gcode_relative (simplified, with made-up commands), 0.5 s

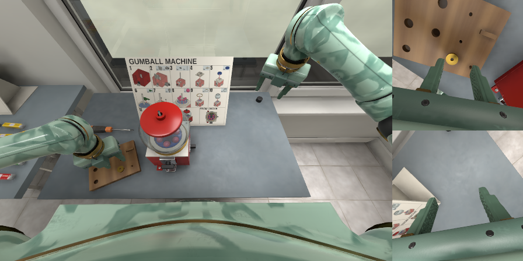R 517 -267 221, 18 -9 -98, -51 -86 -1, 69. L 304 300 80, -1 1 -100, 49 -87 -1, 44. Base. Head 0 60. Camera 157 0 557, 50 0 -86, -1 -100 0

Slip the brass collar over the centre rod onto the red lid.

T2 G91 G1 X-9.8 Y5.0 Z-14.8
